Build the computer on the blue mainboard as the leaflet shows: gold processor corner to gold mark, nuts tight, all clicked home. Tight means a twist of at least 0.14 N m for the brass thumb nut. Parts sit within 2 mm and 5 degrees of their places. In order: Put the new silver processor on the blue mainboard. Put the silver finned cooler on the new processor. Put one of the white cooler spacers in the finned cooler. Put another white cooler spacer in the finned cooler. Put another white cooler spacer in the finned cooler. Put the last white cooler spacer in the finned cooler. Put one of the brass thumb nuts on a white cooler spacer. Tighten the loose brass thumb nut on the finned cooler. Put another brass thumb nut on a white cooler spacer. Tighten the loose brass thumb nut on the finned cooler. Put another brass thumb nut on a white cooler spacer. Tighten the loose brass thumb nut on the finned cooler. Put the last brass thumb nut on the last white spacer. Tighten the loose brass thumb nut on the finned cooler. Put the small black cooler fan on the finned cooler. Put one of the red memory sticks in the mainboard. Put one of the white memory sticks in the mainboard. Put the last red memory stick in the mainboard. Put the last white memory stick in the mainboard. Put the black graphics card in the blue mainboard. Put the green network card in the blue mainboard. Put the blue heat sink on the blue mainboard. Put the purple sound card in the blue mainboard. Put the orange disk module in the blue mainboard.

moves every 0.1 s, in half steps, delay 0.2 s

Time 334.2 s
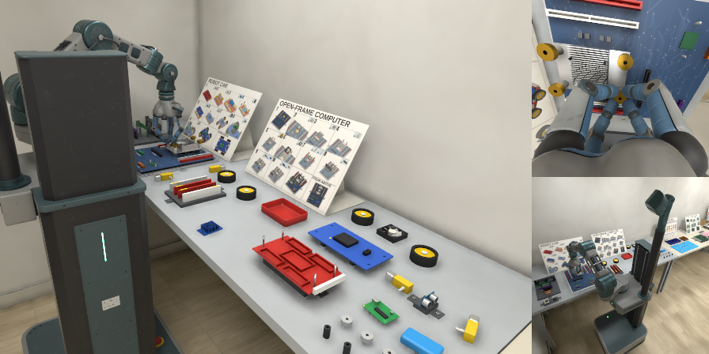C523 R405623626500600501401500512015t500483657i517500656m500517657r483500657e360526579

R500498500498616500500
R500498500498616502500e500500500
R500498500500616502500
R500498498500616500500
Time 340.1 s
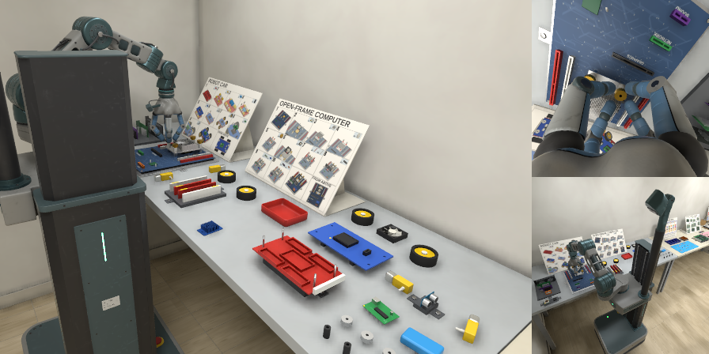C523 R405621626500600501451500587029t500476657i524500657m500524657r476500658e360524579

R500498502500384498500
R498500500500384498500
R500500500500388500500e500504498
R500506500500404500500
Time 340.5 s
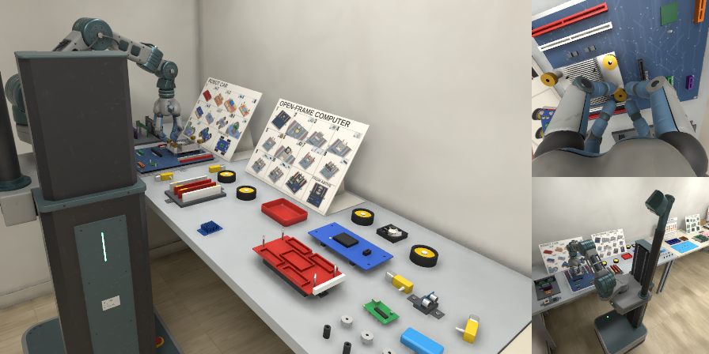C523 R405621626500600500402500518029t500476658i524500657m500524657r476500658e360525579

R500512500500426500500
R500512500500458500500
R500508500t500499500
R500504500500498498500t500497501
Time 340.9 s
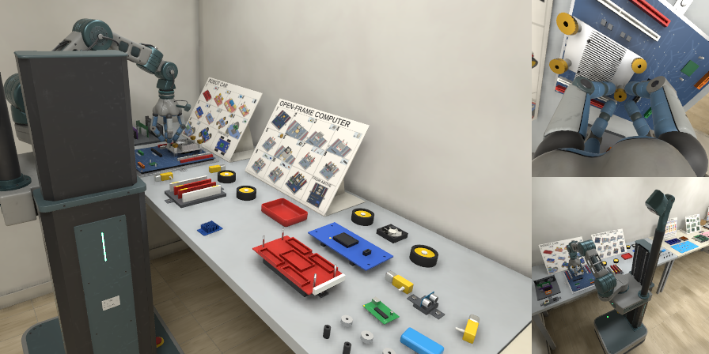C523 R405623626500600500410500456028t500477657i524500657m500524657r476500658e360526579

hold
Rt500496502
Rt500495502
Rt500502501i496500500m500495500r505500500
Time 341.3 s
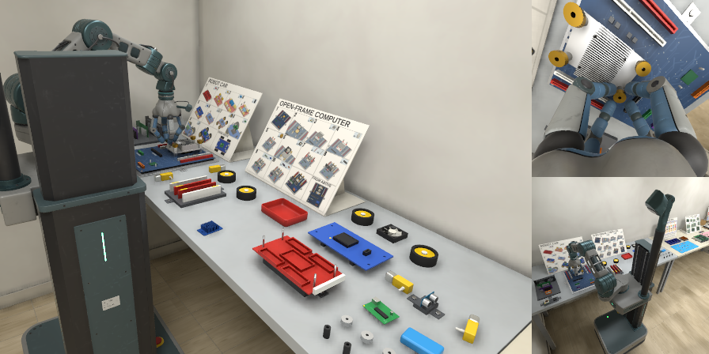C523 R404623626500600500412500453027t500478657i524500657m500524657r476500658e360526579

Rt500503501
Rt500504501m500495500r506500500
Rt500505500i496500500m500495500r506500500
Rt500499500i496500501m500495500r501500500
R500502500t500499499i496500500m500500499
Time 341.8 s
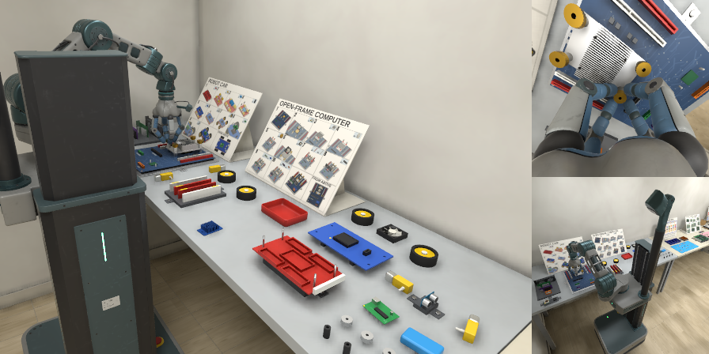C523 R405623626500600500412501453021t500480658i521500657m500520658r480500658e360526579

Rt500505498i496500498m500495497r507500497
Rt500513495i487500493m500485492r518500492
Rt500518492i479500487m500476487r526500486
Rt500514493i482500490m500480490r521500489
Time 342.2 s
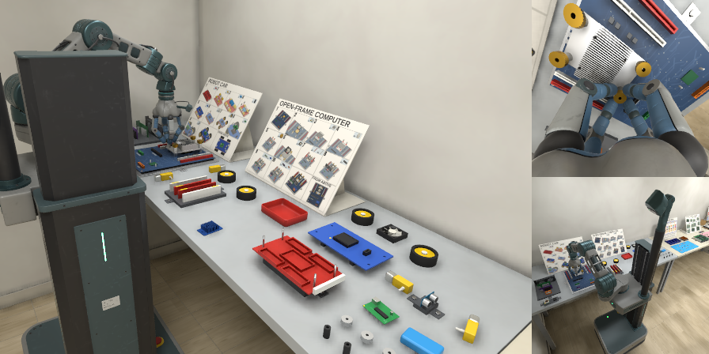C523 R405623626500600500411500453017t500482657i518500657m500518657r482500658e360526579

R500500498500504500500
R500500500500528500500
R500500500500558502500
R500500500500586502500t500514493i482500490m500479489r522500488e502504498
R500500500500606500500t500515492i479500488m500477487r524500486
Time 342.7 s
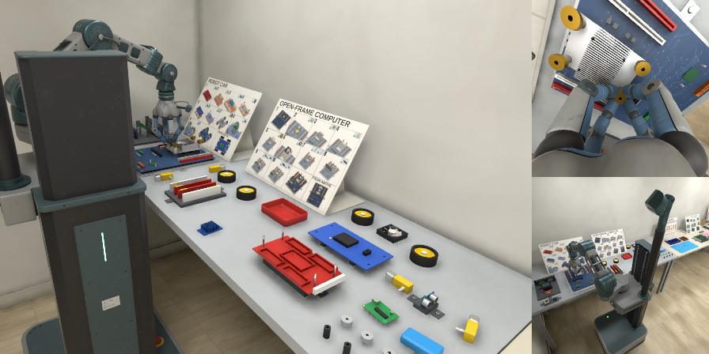C523 R405624626500600500406500467016t500483657i518500657m500518657r482500658e361526579

R500500500500614500500t500517491i477500486m500474485r526500484
R500500500500616500500i476500485m500473484r527500483
R500500498500616500500
R500498498500616500500t500517491i475500485r526500484e500500502
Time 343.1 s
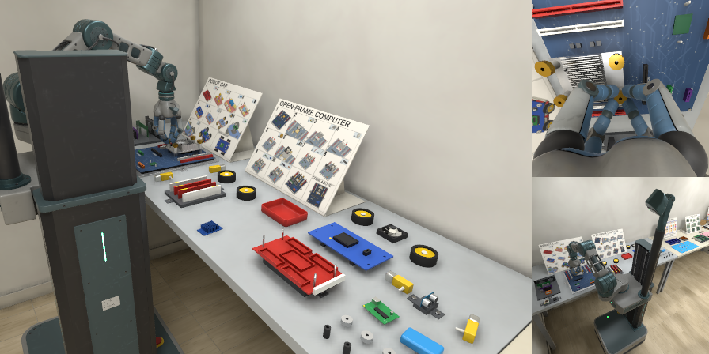C523 R405624626500600501410500543015t500483657i517500657m500517657r483500657e360525579

R500498500500616502500
R500498500500616502500
R500500500500616502500
R500500500500616500500e500504500
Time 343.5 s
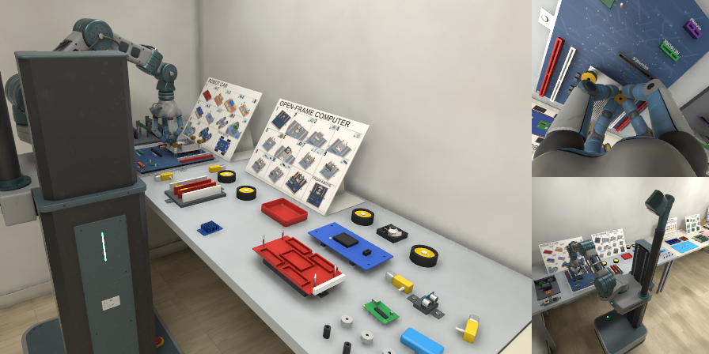C523 R405624626500600500474500597015t500484657i517500657m500517657r483500657e361525580

R500498500500616500500
R500500500500616500500
R500500500500616502500
R500498500500616502500
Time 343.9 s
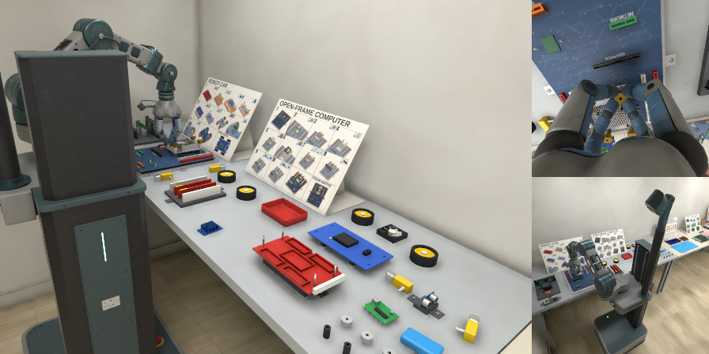C523 R405624626500600500557500582015t500484657i517500657m500517657r483500657e361525580

R500500500500616500500
R500500500500616500500e497502496
R500498500502616500500
R500498500500616500500
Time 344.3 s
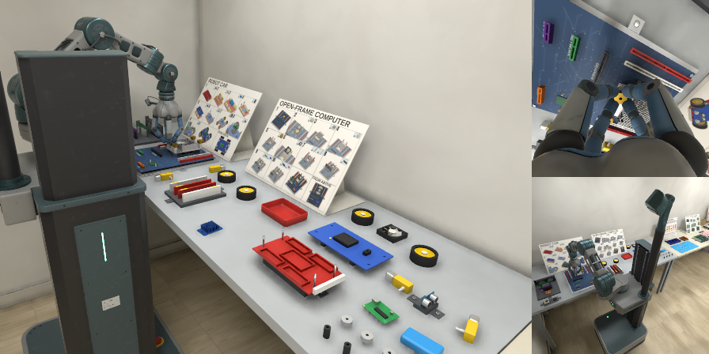C523 R405624626500600500598500521015t500483657i517500657m500517657r483500657e361524581

R502500500500616500500
R502500500500616500500
R500498498502616500500
R500500498500616500500e500502498
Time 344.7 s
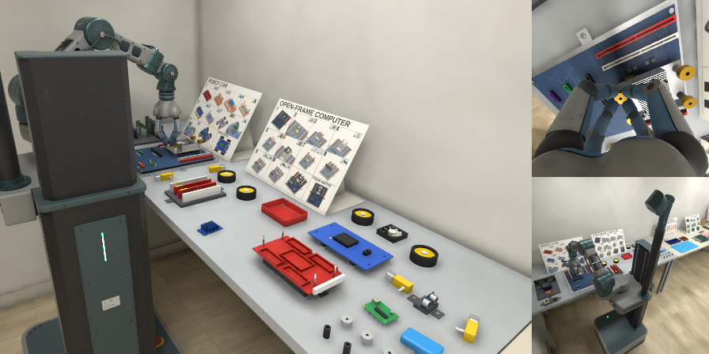C523 R405624626500600500572500431015t500483657i517500657m500517657r483500657e361524581

R500500498500616500500
R500500498500612500500
R500498498500596500500
R500498498500574500500
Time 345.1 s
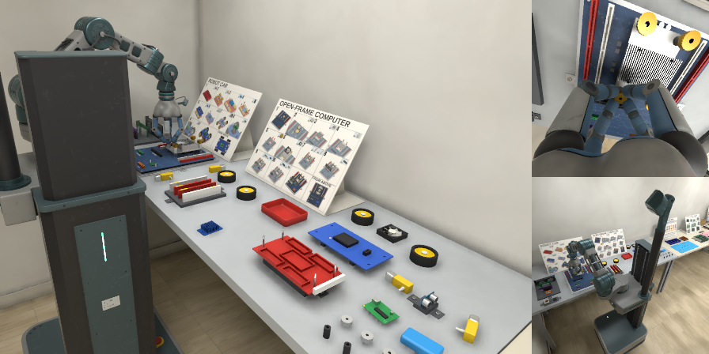C523 R405624626500600500505500400015t500483657i517500657m500517657r483500657e361524581

R500500498500542500500
R500498498500516500500
hold
hold
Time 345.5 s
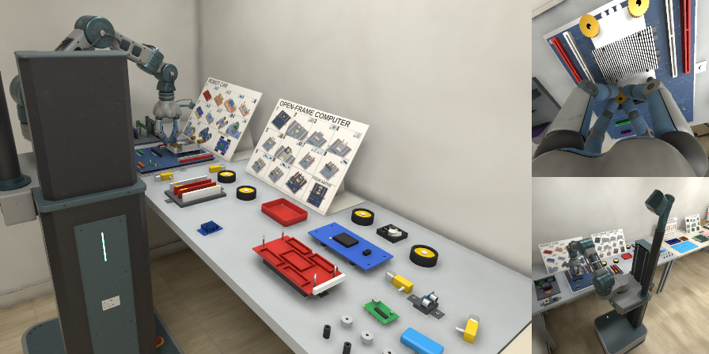C523 R405624626500600500451500413015t500483657i517500656m500517657r483500657e361523581

Rt500513494i481500489m500480489r520500489
Rt500504498i493500497m500493497r507500497
Rt500499500i501500500m500501500r499500500
Rt500497500i503500500m500503500r497500500
R500500500t500495500i505500500m500505500r495500500
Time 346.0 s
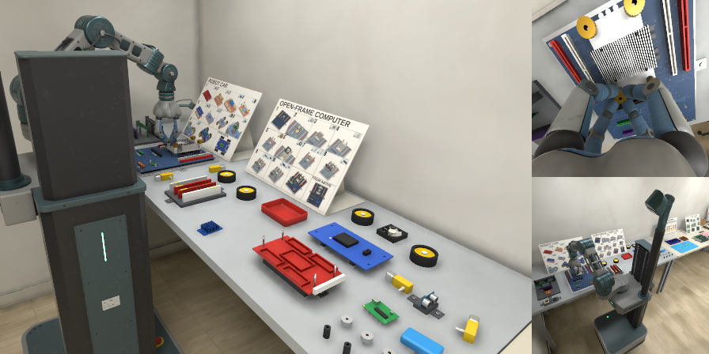C523 R405624626500600500450500413015t500483657i517500657m500517657r483500658e361523581

Rt500494500i507500500m500506500r494500499
Ri504500500
hold
Rm500501500r499500500
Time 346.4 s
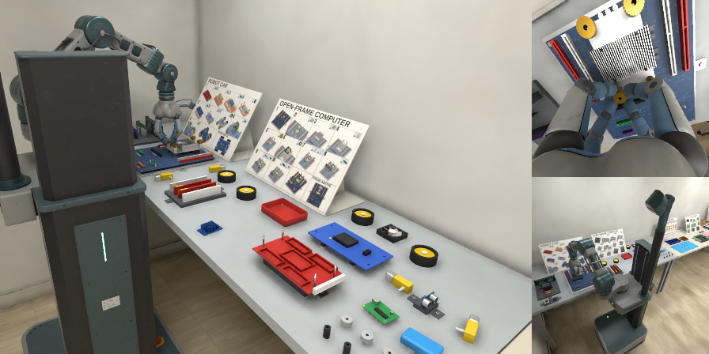C523 R405624626500600500450500413026t500478657i523500657m500523657r477500658e361523581

R500494500t500497501i500500501
R500488500500494500500
R500488500500470500500
R500492500500442500500t500501500e497502496
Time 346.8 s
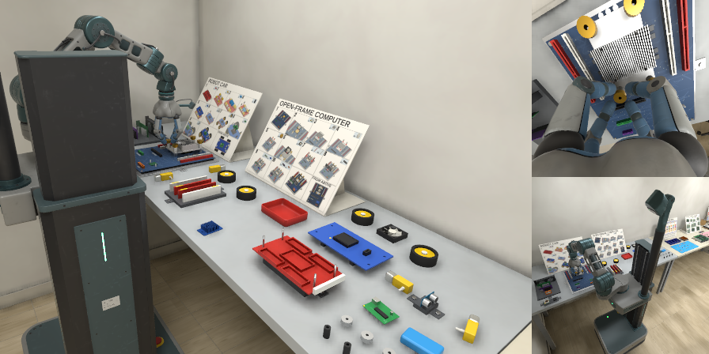C523 R405623626500600500451500413030t500475658i524500657m500525658r475500657e361522580

R500498500500414500500e500508498
R500500500500394500500
R500500500500386500500
R500500500500384500500
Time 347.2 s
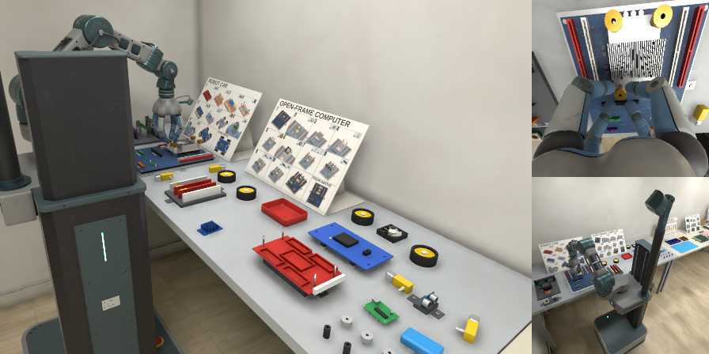C523 R405621626500600500499500400030t500475658i524500658m500525658r475500657e361523580

R500500500500384500500
R500500500500384500500e497508496
R500500500500386500500
R500500500500386500500
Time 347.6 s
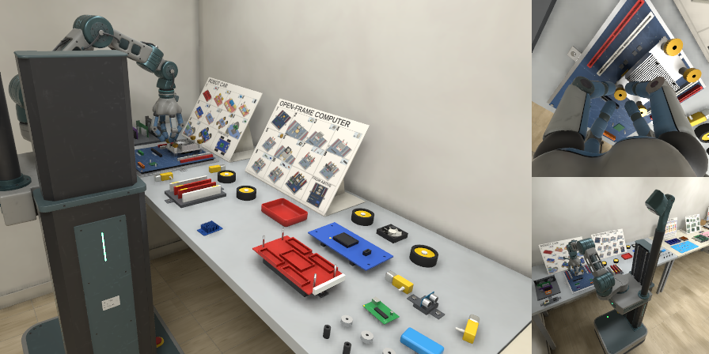C523 R405621626500600500575500434030t500476658i524500658m500525658r475500657e361523580

R502500500500384500500
R500500500500384500500
R500500500500384500500
R500500500500384500500e497506496
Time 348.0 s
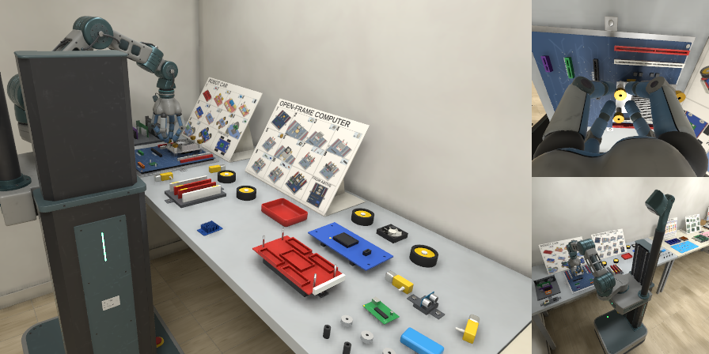C523 R405621626500600500600500503030t500476658i524500658m500525658r475500657e361524580

R500500500500384500500
R500500500500384500500
R500500500500384498500
R500500500500386498500
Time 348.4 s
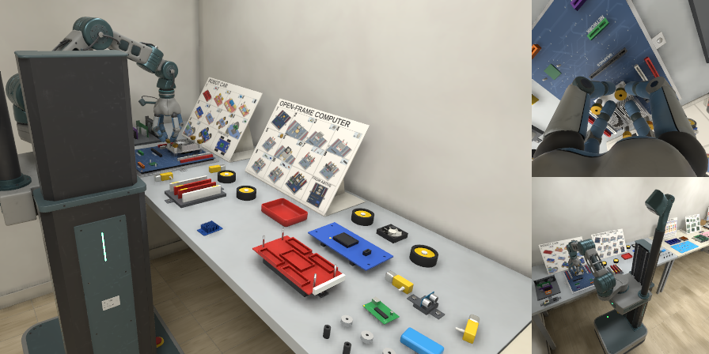C523 R405621626500600500553500585030t500476658i524500658m500525658r475500657e360524579

R498498500500386500500
R500500500500384500500e500506498
R500502500500384500500
R498500500500384500500
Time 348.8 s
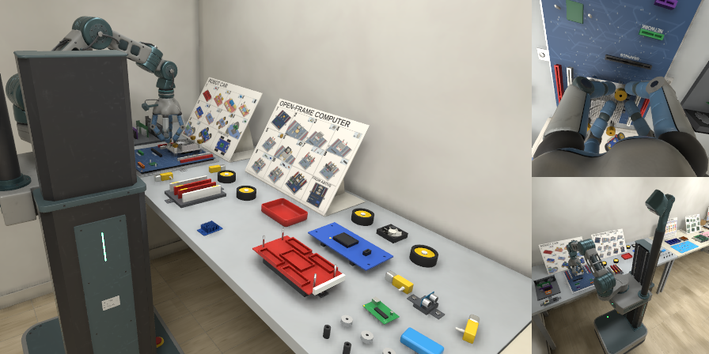C523 R405621626500600500470500596030t500476658i524500658m500525658r475500657e360524579

R500498500500384498500
R502500500500384498500e498506498
R500500500500384500500
R500500500500388500500
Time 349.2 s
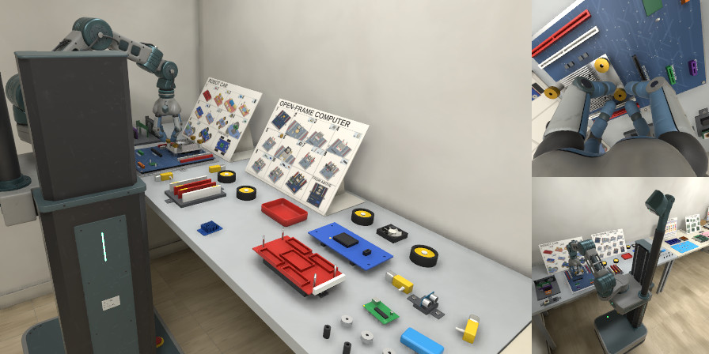C523 R405621626500600500408500539030t500476658i524500658m500525658r475500657e360525579

R500508500500404500500
R498512500500426500500
R498510500500458500500
R500508502t500498500
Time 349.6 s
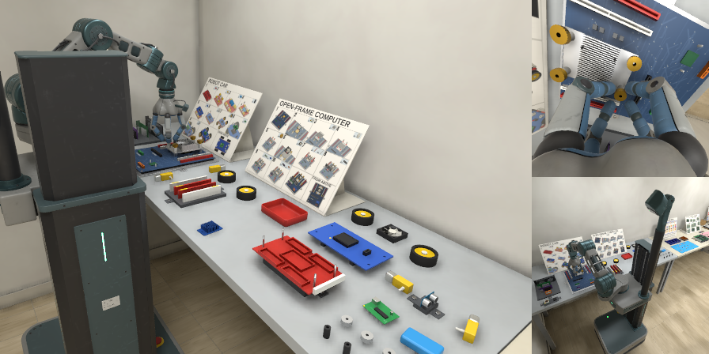C523 R405622626499600500407500465029t500477657i524500658m500525658r475500657e360526579

hold
Rt500496501
Rt500495502
hold
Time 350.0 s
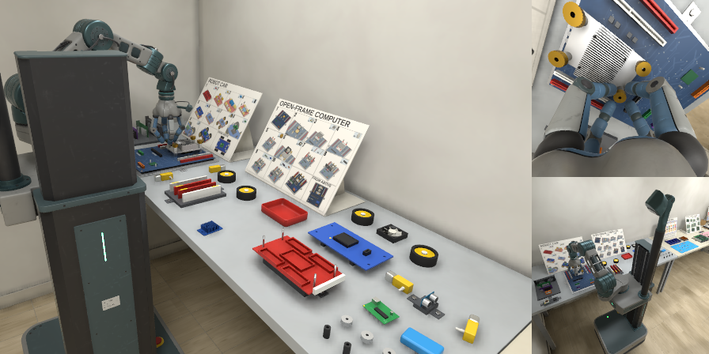C523 R404623626500600500412500453027t500478656i524500658m500525658r475500657e361526579

Rt500500502i494500500m500495500r505500500
Rt500502501
Rt500502501i494500500m500495500
R500502500500500500500i494500500m500495500r505500500
Rt500498500i499500499m500495500r505500500
Rm500499500r502500500
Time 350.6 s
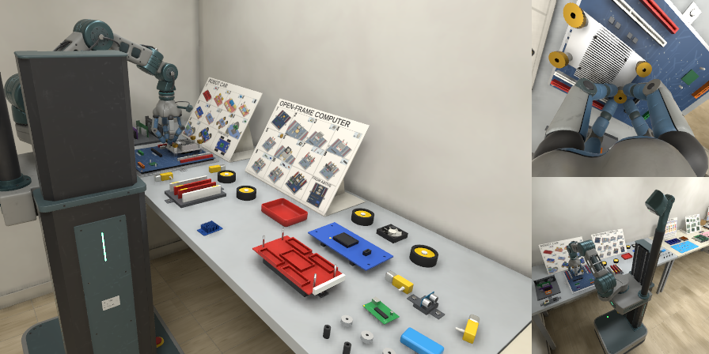C523 R405623626500600500412500453020t500481657i519500658m500520658r480500657e361526579

Rt500506497i488500494m500491495r509500495
Rt500513494i478500488m500481489r518500489
R502500500500506500500t500513494r518500489
R502500500500530500500i480500490
R500500500500558500500t500511495m500483491r517500491e497502496
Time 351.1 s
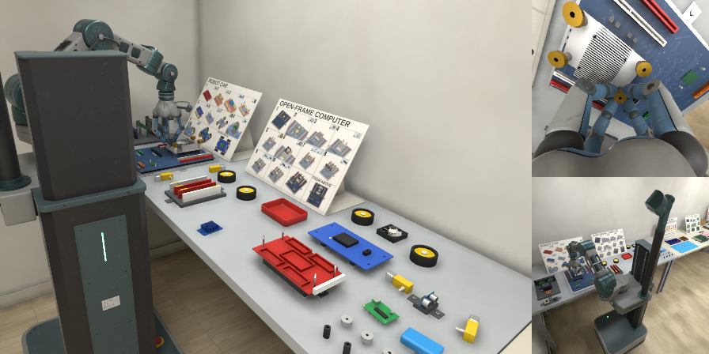C523 R405624626500600500411500454017t500481656i517500657m500517657r482500657e361526579

R500500500500586500500t500512495i479500489m500482490r519500490
R500500500500606500500t500513494i477500487m500479488r521500488
R502500500500614500500t500515492i475499485m500477486r524499486
R502500500500616500500t500516492i473499484m500475485r525499485e500504498
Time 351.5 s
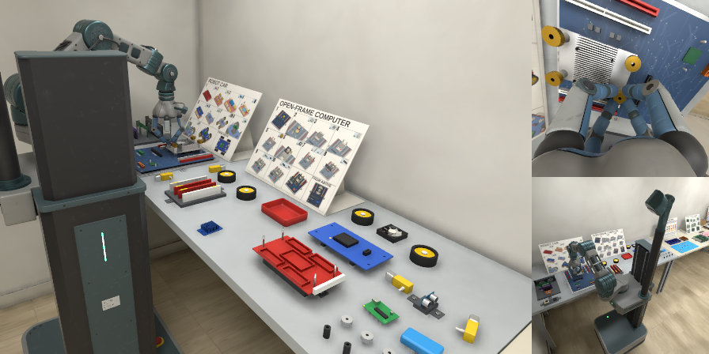C523 R405624626500600500400500502016t500482656i517500657m500517657r482500657e360526579

R502500500500616500500r525499485
R502500500500616500500i473499484r525499485
R502500500500616500500
R502500500500616500500
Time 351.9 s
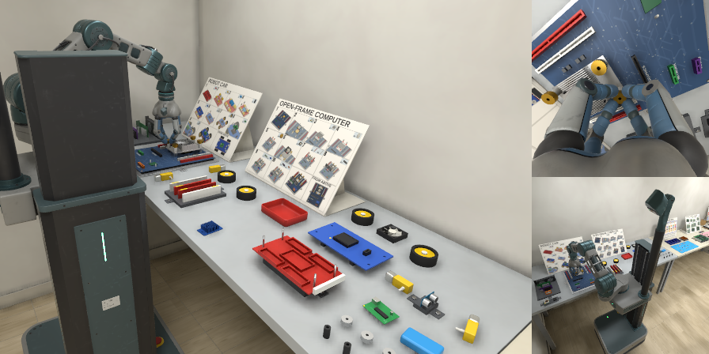C523 R404624626500600500436500577016t500482656i517500657m500517657r482500657e360526580

R502500500500616502500
R502500498500616502500
R502500498500616500500e500502498
R502500498500616500500
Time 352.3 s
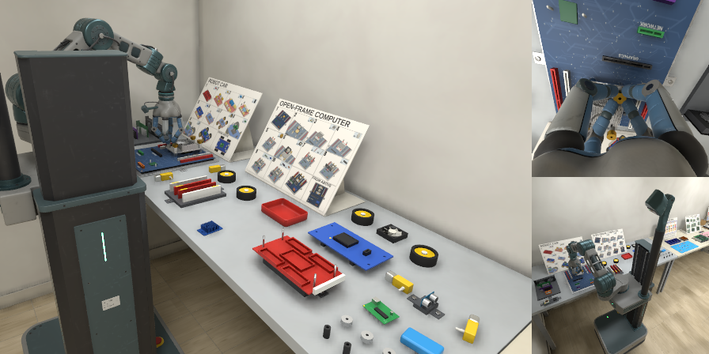C523 R405624627500600500517500599016t500482656i517500657m500517657r482500657e361525580

R500500498500616500500
R500500498500616500500i474499484r525499485
R500500498500616500500
R500500498500616500500e497502496
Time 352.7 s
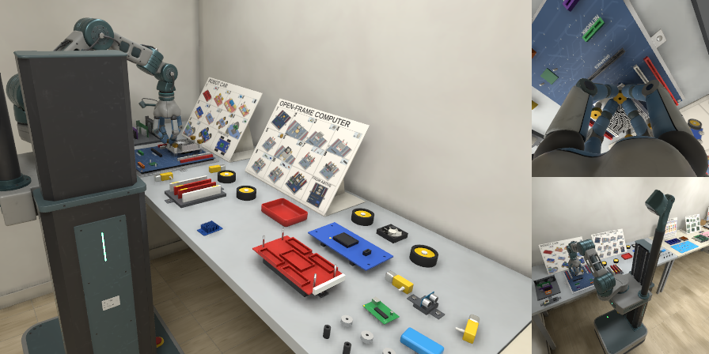C523 R405624627500600500580500560016t500482656i517500657m500517657r482500657e361525580

R500500498500616502500
R500500498500616500500i474499484r525499485
R500500498500616500500i474499484r525499485
R500500498500616500500i474499484r525499485
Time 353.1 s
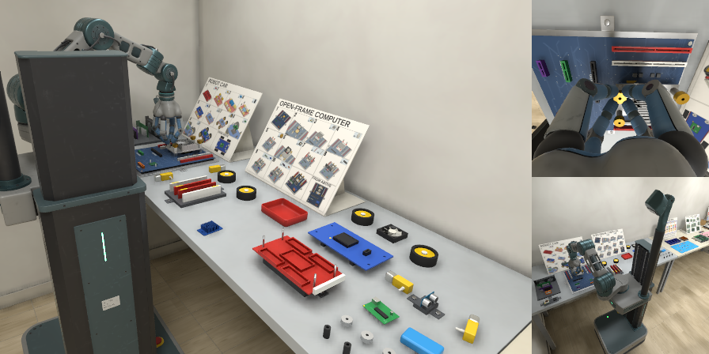C523 R405624627500600500595500467016t500482656i517500657m500517657r482500657e361524580

R498500498500616500500i474499485r525499485
R498500500500616500500i474498485r525498485e498502498
R498500500500616500500i474498485r525498485
R500500500500612500500i474498484r525498485
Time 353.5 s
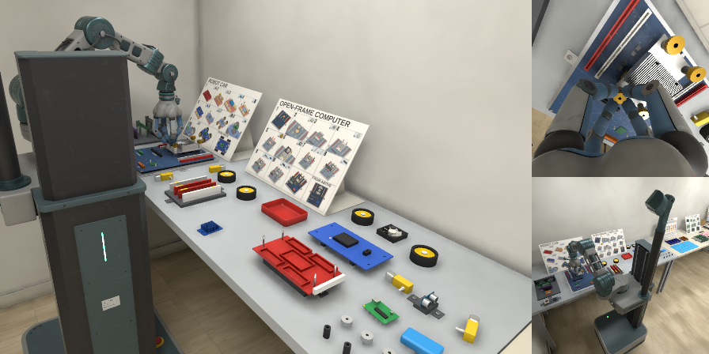C523 R405624626500600500536500407016t500482656i517500657m500517657r482500657e361524581

R500500500500596500500i474498484r525498485
R500500500500574500500i474498484r525498485
R500500500500542500500i474498485r525498485
Ri474498485r525498485
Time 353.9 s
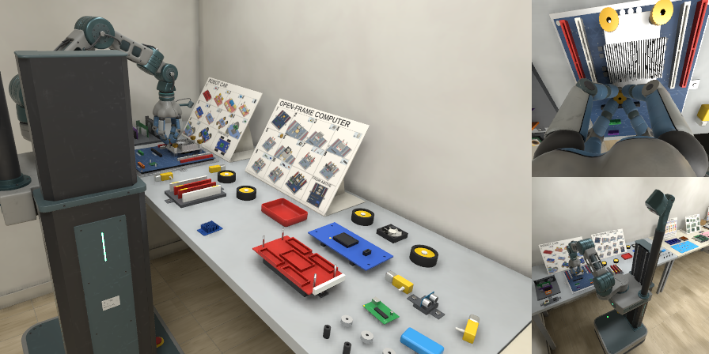C523 R405624626500600500462500408016t500482656i517500657m500517657r482500657e361523581

R500500500500502500500t500513493i477498487m500479487r522498487
Rt500510495i482498490m500483491r518498490
Rt500508496i486498493m500487493r514498493
Rt500503499i495499498m500496498r505499498
Rt500499500i501500500m500501500r499500500
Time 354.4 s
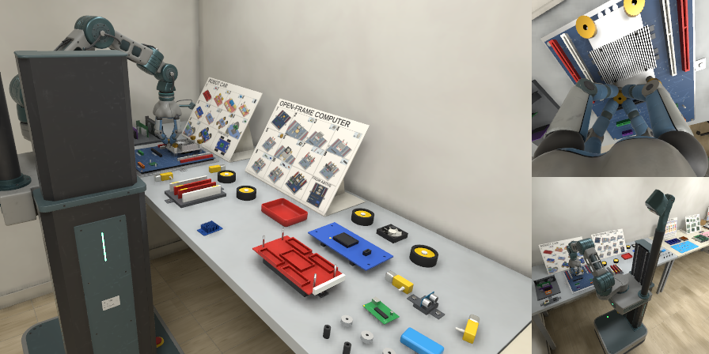C523 R405624626500600500451500413018t500481657i518500658m500518657r481500657e361523581

Rt500497500i503500500m500503500r497500500
R500500500t500496500i504500500m500504500r496500500
hold
Rt500499500i504500500m500503500
Rm500502500
R500498500
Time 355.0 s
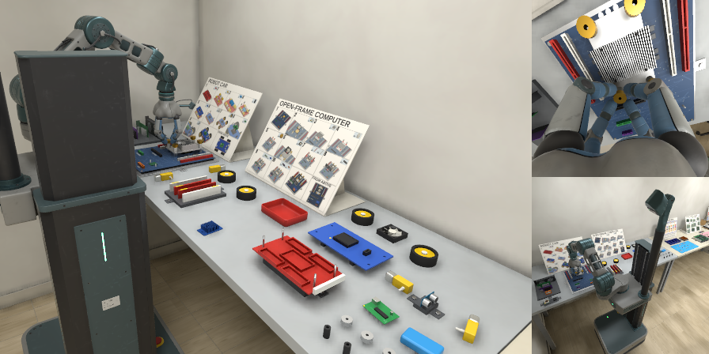C523 R405624626500600500451500413024t500478656i521500658m500521657r478500657e361523581

R500494500
R500488500500496500500t500499501m500501500
R500488500500472500500t500498501r499500500
R500492500500442500500i501500500m500501500e497504496
